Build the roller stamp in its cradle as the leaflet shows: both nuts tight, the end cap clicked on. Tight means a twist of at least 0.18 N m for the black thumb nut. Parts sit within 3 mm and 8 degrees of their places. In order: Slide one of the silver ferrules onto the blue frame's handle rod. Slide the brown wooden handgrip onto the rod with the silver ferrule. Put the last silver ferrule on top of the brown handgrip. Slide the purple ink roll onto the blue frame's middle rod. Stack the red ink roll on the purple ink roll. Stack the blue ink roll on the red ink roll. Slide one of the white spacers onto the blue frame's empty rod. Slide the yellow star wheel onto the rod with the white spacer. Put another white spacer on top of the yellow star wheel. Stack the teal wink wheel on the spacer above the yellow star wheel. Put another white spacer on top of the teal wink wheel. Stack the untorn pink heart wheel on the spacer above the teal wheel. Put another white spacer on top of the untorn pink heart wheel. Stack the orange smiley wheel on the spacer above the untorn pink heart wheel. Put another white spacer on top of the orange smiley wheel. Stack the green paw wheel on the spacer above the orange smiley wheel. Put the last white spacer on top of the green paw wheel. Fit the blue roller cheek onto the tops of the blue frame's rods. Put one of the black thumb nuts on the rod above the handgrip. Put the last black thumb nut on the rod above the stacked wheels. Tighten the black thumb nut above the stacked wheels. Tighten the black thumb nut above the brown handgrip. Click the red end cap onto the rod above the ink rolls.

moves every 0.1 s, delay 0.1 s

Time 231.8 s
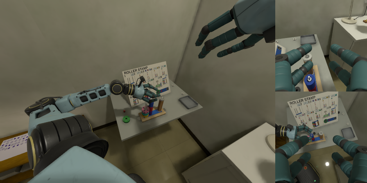C542 R548520321490575565599500515042t519471631i519529631m481529631r481472631e589512227 L523592351593534512512500401032t519524631i519476631m481476631r481524631e402580313 E540541

B538511574
B540512578
B541512580
B541511579
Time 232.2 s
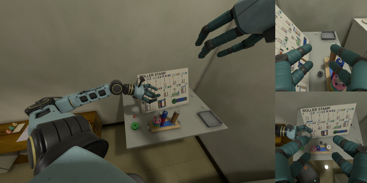C542 R547520321490575565599500515042t519471631i519529631m481529631r481472631e589512227 L523592351593534512512500401032t519524631i519476631m481476631r481524631e402580313 E540541

B540511577
B538510572
B534509566
B530508558
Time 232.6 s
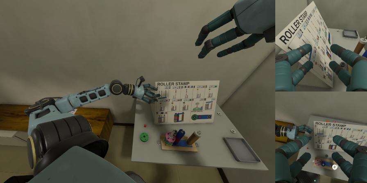C542 R547520321490576565599500515042t519471631i519529631m481529631r481472631e588512226 L523592351593534511512500401032t519524631i519476631m481476631r481524631e402581312 E540541

B525507549
B520505538
B514503526
B507501513
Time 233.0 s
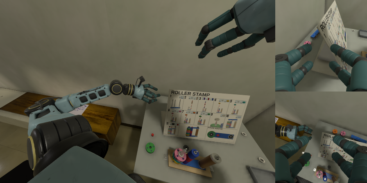C542 R547520320490576565599500515042t519471631i519529631m481529631r481472631e589512225 L523592351593534511512500401032t519524631i519476631m481476631r481524631e402581312 E540541

hold
L500498497
hold
hold
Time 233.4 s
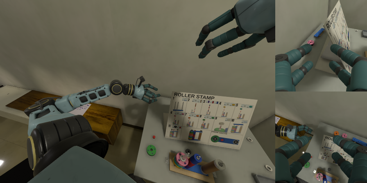C542 R547520320490575565599500515042t519471631i519529631m481529631r481472631e589512226 L523591351593534512512500401032t519524631i519476631m481476631r481524631e402581313 E540541

hold
hold
hold
hold
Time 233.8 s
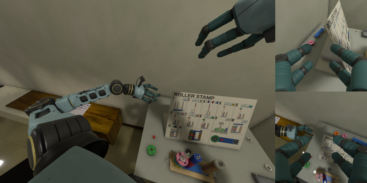C542 R547520321490576565599500515042t519471631i519529631m481529631r481472631e589512226 L523592351593534512512500401032t519524631i519476631m481476631r481524631e402580312 E540541

E491503
E467510
E433519
E400528
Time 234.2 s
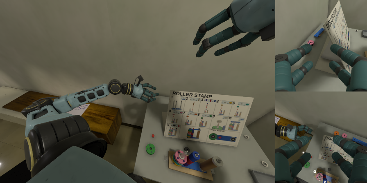C542 R544520323488576564598500519042t519471631i519529631m481529631r481472631e589512230 L519591352593534515516500401032t519524631i519476631m481476631r481524631e400580309 E538542

E377534
E368537
E376535
E399529
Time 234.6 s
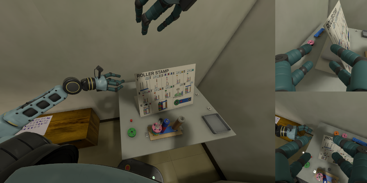C550 R499518336460576552579500561042t519471631i519529631m481529631r481472631e581510273 L463589351576534555559500419032t519524631i519476631m481476631r481524631e376578259 E512549

E434519
hold
hold
hold
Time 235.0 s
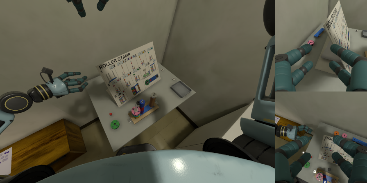C555 R465516332444576535554500584042t519471631i519529631m481529631r481472631e563508301 L426588333552534578583500444032t519524631i519476631m481476631r481524631e376577217 E492555

hold
hold
hold
L500511506t500503500i500497500m500496500r500504500
L499524514t500515500i500485500m500484500r500516500
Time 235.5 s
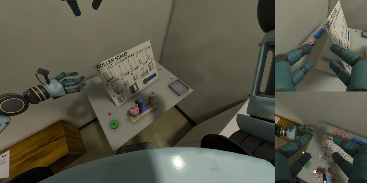C556 R463516331444576534552500585042t519471631i519529631m481529631r481472631e562508302 L424588332551534579584500446032t519524631i519476631m481476631r481524631e376577215 E491555

L497538524t500516500i500485500
L495546531e499512530
L497549537500498500500m500494500e509533534
L501548541500497500500
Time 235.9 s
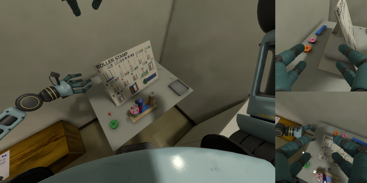C556 R463516331444576534552500585042t519471631i519529631m481529631r481472631e562508302 L423601341551534579584499446061t519539631i519462631m481462631r481538631e374576222 E491555

L507545544500496501500
L510541548500494501500i500499500
L512537551499491502500
L513534553498489502500
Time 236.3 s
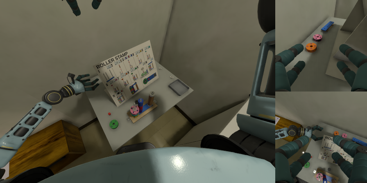C556 R463516331444576534552500585042t519471631i519529631m481529631r481472631e562508302 L424616357547534581586499450064t519540631i519461631m481460631r481539631e382592235 E491555

L515529555497488502500
L516525557497487502500
L518520559497487502500
L518516558497487502500
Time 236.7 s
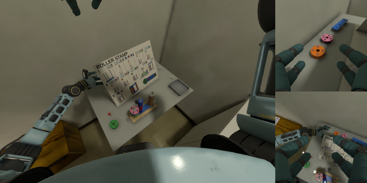C556 R463516331444576534552500585042t519471631i519529631m481529631r481472631e562508302 L429627376536537586592500462064t519540631i519460631m481460631r481540631e394602251 E491555

L517511551497489502500
L515506540497491501500
L510502524
hold
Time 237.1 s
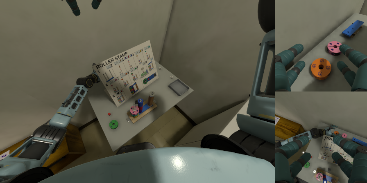C556 R463516331444576534552500585042t519471631i519529631m481529631r481472631e562508301 L434631393525540588596500472064t519540631i519460631m481460631r481540631e409604267 E491555

hold
hold
hold
hold
hold
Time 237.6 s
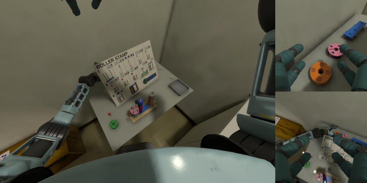C556 R463516331444575534552500585042t519471631i519529631m481529631r481472631e562508302 L434631395524541588596500474064t519540631i519460631m481460631r481540631e412604270 E491555

L500511499500499500500
L500522499
L501529500
L501527500
